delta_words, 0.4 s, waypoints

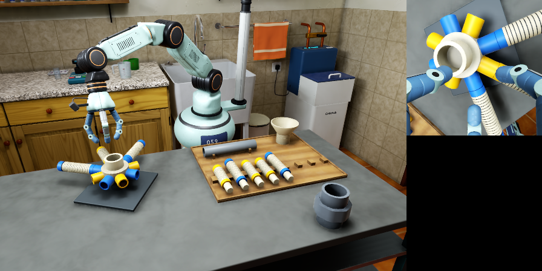R -326 427 867, 12 94 -31, -37 33 87, 56, tips 0 -37 147, 31 18 146, -31 18 146. Base. Camera 594, -1 44 90, 100 2 0

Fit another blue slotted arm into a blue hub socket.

R right 102 down 1 away 5 tipaway 1 ccw 45 tipleft 1 close 1t500500500i501500500m500500500 B500500500
